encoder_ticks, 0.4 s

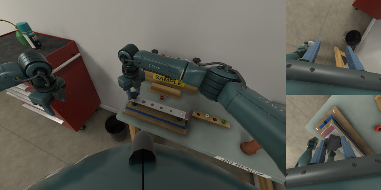R joints 75 0 -81 65 -107 94 26, 493 44 121, -3 -3 -100, 61 -79 0, 37. L joints 65 68 -70 116 -110 100 125, 399 355 154, 2 24 -97, 98 -18 -2, 62. Torso joints 491. Base. Head 0 49. Camera 107 0 556, 66 0 -75, 0 -100 0
2897,2050,1127,2792,834,3115,2347,37,2782,2821,1253,3369,792,3184,3470,62,491,0,0,2048,2048,2603

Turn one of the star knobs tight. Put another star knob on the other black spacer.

2899,2051,1128,2793,836,3118,2348,49,2782,2821,1253,3369,792,3184,3470,62,491,0,0,2048,2050,2602
